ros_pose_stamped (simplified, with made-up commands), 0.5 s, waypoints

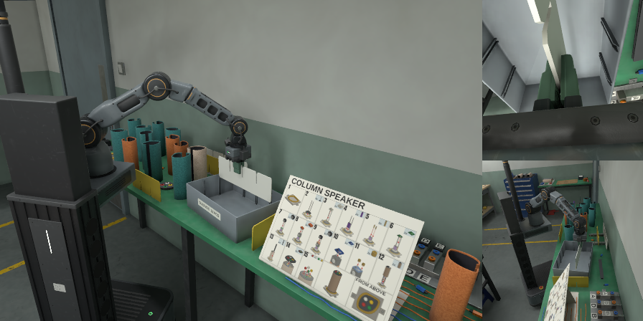R 241 -541 178, -3 -3 -100, 77 -63 0, 3. Base. Camera -995 -811 707, 91 19 -36, 21 -98 2
pose: {position: {x: 0.2414, y: -0.5414, z: 0.1782}, orientation: {x: 0.904, y: 0.427, z: -0.017, w: 0.007}}
gripper: {position: 0.0025}
base: {forward: 0.0000, left: 0.0000, turn_left: 0.000}

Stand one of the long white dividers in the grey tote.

pose: {position: {x: 0.2398, y: -0.5438, z: 0.1362}, orientation: {x: 0.904, y: 0.427, z: 0.000, w: 0.000}}
gripper: {position: 0.0003}
base: {forward: 0.0001, left: 0.0000, turn_left: 0.000}
